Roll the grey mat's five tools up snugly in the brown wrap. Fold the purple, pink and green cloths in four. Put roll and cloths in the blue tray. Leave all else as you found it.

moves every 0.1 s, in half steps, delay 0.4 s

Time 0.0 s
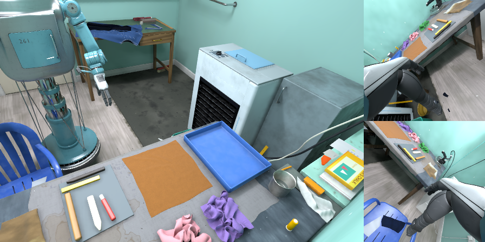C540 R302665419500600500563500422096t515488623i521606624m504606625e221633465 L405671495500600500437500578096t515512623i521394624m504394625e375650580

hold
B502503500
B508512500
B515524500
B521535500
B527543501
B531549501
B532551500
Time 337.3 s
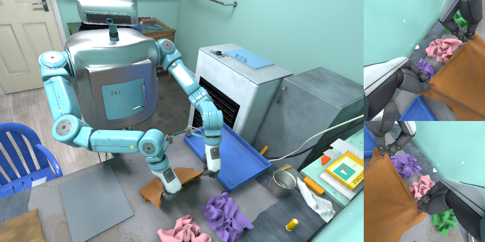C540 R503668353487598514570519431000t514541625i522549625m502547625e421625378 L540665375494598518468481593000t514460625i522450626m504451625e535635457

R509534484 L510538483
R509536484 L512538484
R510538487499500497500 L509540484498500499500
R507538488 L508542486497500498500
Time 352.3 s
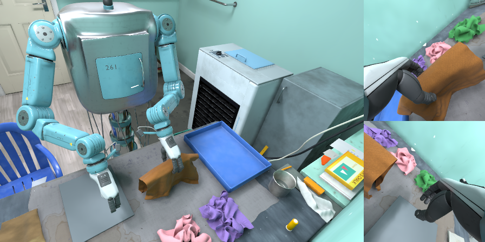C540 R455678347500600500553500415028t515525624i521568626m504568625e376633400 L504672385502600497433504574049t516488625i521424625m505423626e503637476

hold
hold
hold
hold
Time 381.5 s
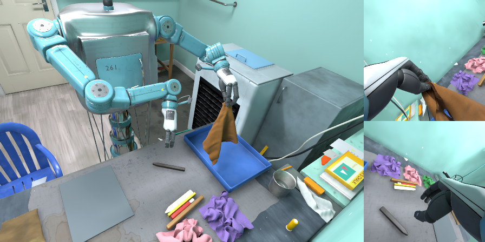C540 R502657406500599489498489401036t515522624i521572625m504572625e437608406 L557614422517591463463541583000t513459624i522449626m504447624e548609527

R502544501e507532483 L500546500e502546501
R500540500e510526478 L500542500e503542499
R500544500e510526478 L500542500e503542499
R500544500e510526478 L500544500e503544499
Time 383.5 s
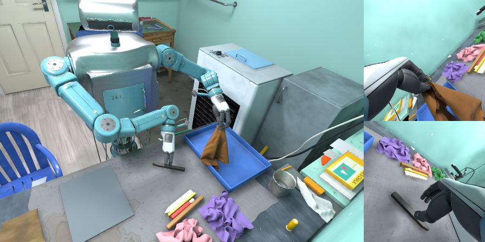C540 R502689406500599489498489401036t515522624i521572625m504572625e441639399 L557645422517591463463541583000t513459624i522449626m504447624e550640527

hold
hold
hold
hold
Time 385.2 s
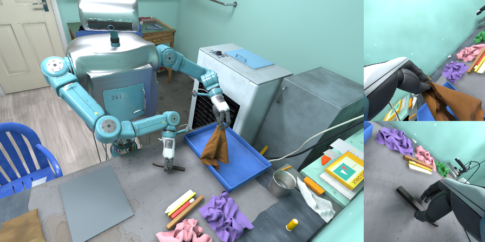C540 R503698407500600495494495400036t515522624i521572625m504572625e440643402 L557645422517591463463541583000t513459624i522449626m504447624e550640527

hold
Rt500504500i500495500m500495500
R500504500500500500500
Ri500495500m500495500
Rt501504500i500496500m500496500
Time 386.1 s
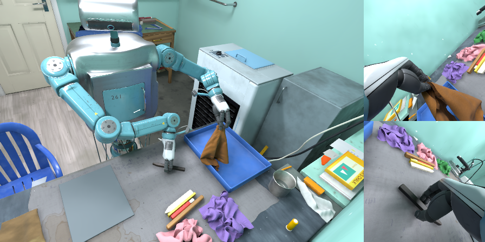C540 R503700407500600497493497400028t514524624i521567625m504567625e440644402 L557645422517591463463541583000t513459624i522449626m504447624e550641527

Rt502513497i500491498m500495499
Rt502520494i499488496m500494498
Rt501513497i499492498
R498500499t501513496i499490497m500496499
hold
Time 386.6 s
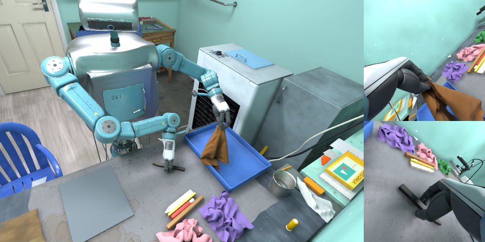C540 R503700407500600497493497400021t515527624i521562625m504564625e440644402 L557645422517591463463541583000t513459624i522449626m504447624e550641527

Rt502514496i500488496m500495499
Rt502515495
Rm500495498
hold
hold
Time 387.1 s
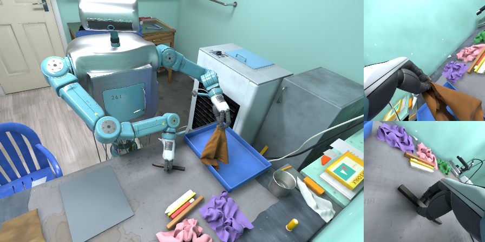C540 R503700407500600497493497400011t515533623i521560625m504560624e440644402 L557645422517591463463541583000t513459624i522449626m504447624e550641527

R499484497500496500500
R499468493497492501500
R501462487497486501500e496476470
R502466480498482499500
R506470464500476500500
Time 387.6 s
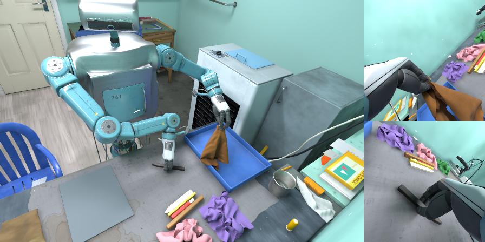C540 R503700407500600497493497400011t515533623i522559625m504559624e440644402 L557645422517591463463541583000t513459624i522449626m504447624e550640527

R511474449500470500500
R517478436500466500500
R522482428500464500500
R527486423500464500500e472468457
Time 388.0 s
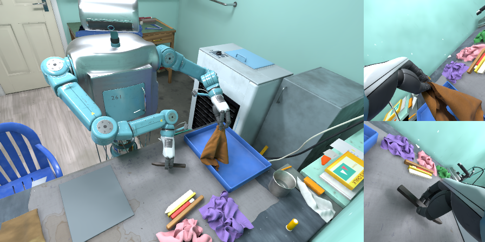C540 R503692403501600495505495400011t515533623i522559625m504559624e439640397 L557645422517591463463541583000t513459624i522449626m504447624e550641527

R529490420501464498500e473468462
R529494420501466498500e475476470
R529498424498470499500e482482479
R527504432498472499500
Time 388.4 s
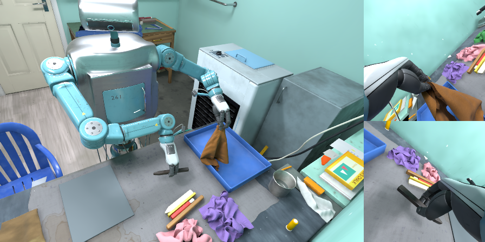C540 R507688390501600495529495404011t515533623i522559625m504559624e433635387 L557645422517591463463541583000t513459624i522449626m504447624e550641527

R526508437501476498500
R525512439501478498500
R526514441500480500500
R524516449498482499500
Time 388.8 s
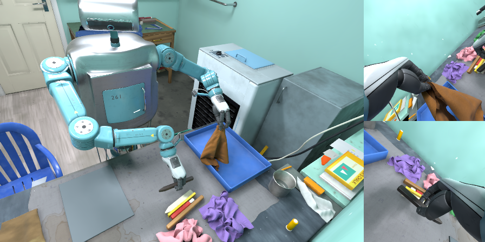C540 R513687373502600495551495414011t515533623i522559625m504559624e428629381 L557646422517591463463541583000t513459624i522449626m504447624e550641527

R521514459499486497500
R512508475499492497500
R503502490500496500500
R500500500
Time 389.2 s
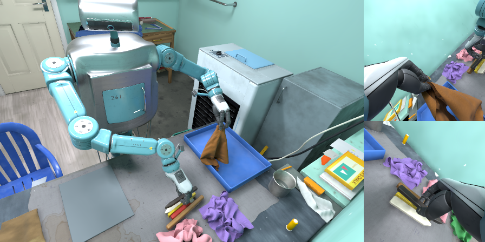C540 R519690361503600497564496423011t515533623i522559625m504559624e429628381 L557645422517591463463541583000t513459624i522449626m504447624e550641527

hold
hold
R500504500
R500508500
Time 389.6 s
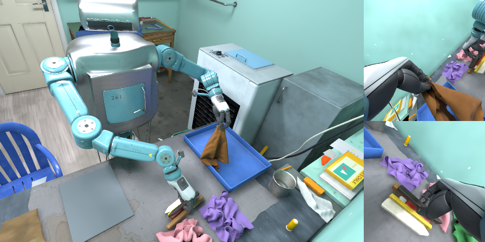C540 R521691356504600497568495427011t515533623i522559625m504559624e431629382 L557645422517591463463541583000t513459624i522449626m504447624e550641527

R499510502502500501500
R499510502
R500510500
R500510500
R500506500
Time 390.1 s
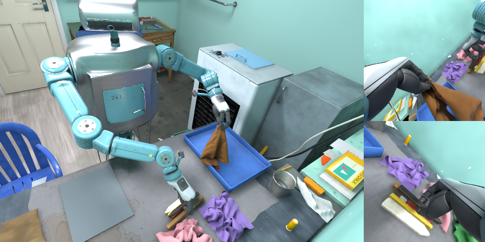C540 R521692356504600497568495427011t515533623i522559625m504559624e431629382 L557645422517591463463541583000t513459624i522449626m504447624e550641527

R500502500502500501500
hold
hold
Rt501512497i499491497m500496499
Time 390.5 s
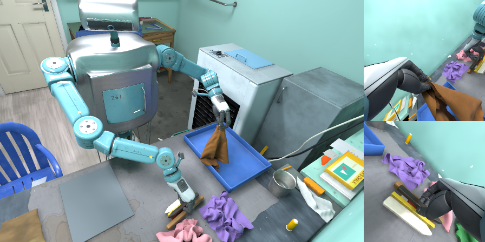C540 R521694356503600497568496427011t515533623i522559625m504559624e431630383 L557645422517591463463541583000t513459624i522449626m504447624e550641527

Rt500504499i500497499m500499499
Rt500499500i500501500m500501500
hold
Rt500499500i500502500m500502500
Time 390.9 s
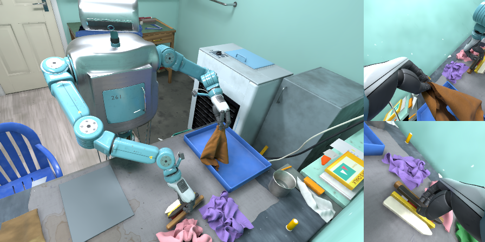C540 R521694356503600498568497427011t515533623i522559625m504559624e431630384 L557645422517591463463541583000t513459624i522449626m504447624e550641527

Rt500498500i500502500m500503500
Rt500496500i500504500m500504500
Ri500505500m500505500
hold
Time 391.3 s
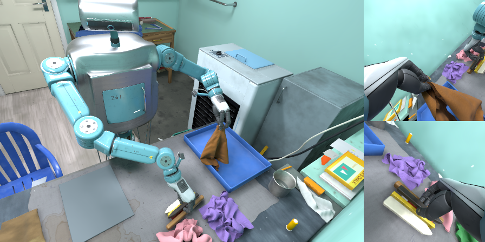C540 R521694356503600498568497427014t515531624i522561625m504560625e431630383 L557645422517591463463541583000t513459624i522449626m504447624e550641527

Ri500503500
Rt500499501m500502501
hold
hold
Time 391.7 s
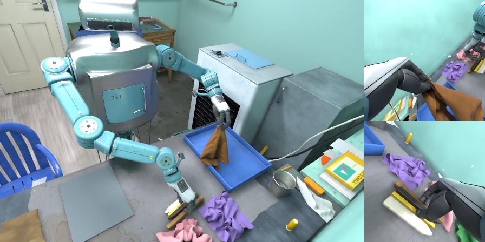C540 R521694356503600498568497427023t515527624i522565625m504565625e431630383 L557645422517591463463541583000t513459624i522449626m504447624e550641527

hold
R499480502498500499500 L500480500
R496462503t500497500i499503501m500502500e488476480 L499462497
R490452501498500499500t500492500i499508501m500508500 L494450494
R480456503498500499500t500488500i500511500m500511500 L489448491501500503500
R456462501 L480446486499500502500
